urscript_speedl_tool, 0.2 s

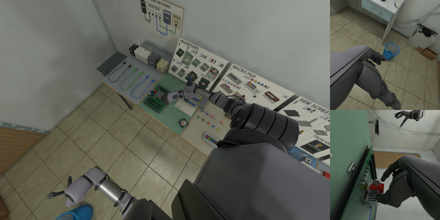R -10 805 428, -70 53 48, -65 -21 -73, 18, tips 15 23 124, 22 68 125, 5 43 72, -11 40 64, -27 38 57. L -513 709 -183, -70 65 30, 2 -41 91, 96, tips 15 12 123, 26 -105 124, 5 -106 125, -16 -106 122, -40 -102 103. Base. Camera 875, 0 93 36, 100 0 0

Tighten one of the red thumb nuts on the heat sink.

speedl(in_tool([-0.031, 0.009, -0.020, 0.00, 0.00, 0.00]), a=5) # right
rq_move(207) # right
set_thumb([0.000, 0.000, 0.000]) # right
set_index([0.000, 0.000, 0.000]) # right
set_middle([0.000, 0.003, 0.005]) # right
set_ring([0.000, 0.000, 0.005]) # right
set_little([0.000, 0.000, 0.000]) # right
speedl(in_tool([0.000, 0.000, 0.000, 0.00, 0.00, 0.00]), a=5) # left
rq_move(0) # left
set_thumb([0.000, 0.000, 0.000]) # left
set_index([0.000, 0.000, 0.000]) # left
set_middle([0.000, 0.000, 0.000]) # left
set_ring([0.000, 0.000, 0.000]) # left
set_little([0.000, 0.000, 0.000]) # left
set_base([0.000, 0.000, 0.00])
